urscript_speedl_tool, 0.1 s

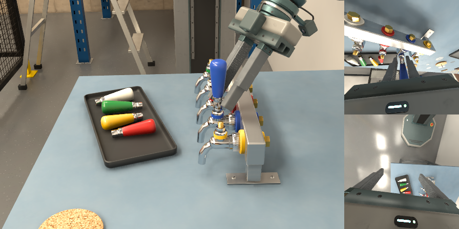R -164 110 1111, 0 100 0, 99 0 -11, 128. L 79 363 712, -54 78 -32, 51 -1 -86, 30. Camera 471, -2 48 87, 100 4 0

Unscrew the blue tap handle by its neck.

speedl(in_tool([0.000, 0.000, 0.000, 0.00, 0.00, 0.00]), a=5) # right
rq_move(0) # right
speedl(in_tool([-0.009, 0.003, -0.005, 0.38, 0.03, 0.55]), a=5) # left
rq_move(195) # left
